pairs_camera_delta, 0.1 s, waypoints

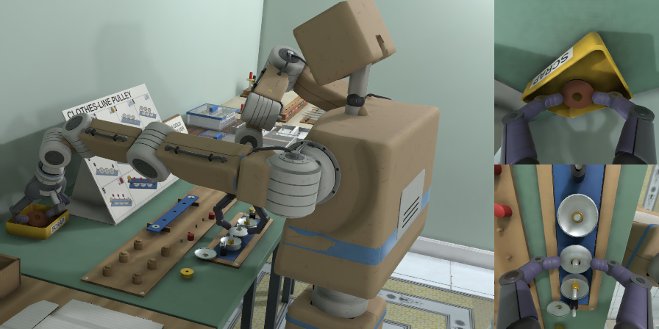R -19 164 1430, -10 94 32, 94 19 -28, 41, tips 0 -31 131, 0 27 130. L -499 130 1400, -39 70 59, -73 15 -67, 41, tips 0 31 130, 0 -27 131. Base. Camera 635, 9 -94 -32

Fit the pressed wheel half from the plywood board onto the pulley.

R: position x=+0 y=+1 z=+1 rotation rx=+0.0 ry=+0.4 rz=+0.1 grip=-15 thumb thumb_x=+0 thumb_y=+7 thumb_z=-3 index index_x=+0 index_y=-10 index_z=-4 | L: position x=-1 y=+1 z=+1 grip=-15 thumb thumb_x=+0 thumb_y=-3 thumb_z=-1 index index_x=+0 index_y=+5 index_z=-2 | base forward=+0 left=+0 turn_left=+0.0
